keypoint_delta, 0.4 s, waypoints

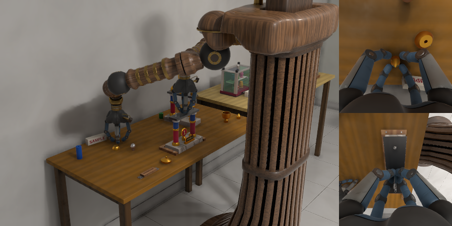R 76 781 2087, 0 100 1, 7 1 -100, 0, tips 0 -10 179, 9 -1 178, 0 9 178, -10 -1 179. L -300 974 2139, 0 100 0, 6 0 -100, 39, tips 0 29 179, 29 0 179, 0 -29 179, -29 0 179. Base. Camera 1713, 0 36 93, 100 1 0

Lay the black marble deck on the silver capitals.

R500498500t500523484i469497476m500472479r528498480 L500500500499500512501500488t500494500i494500500m500507500r507500500 B500500500
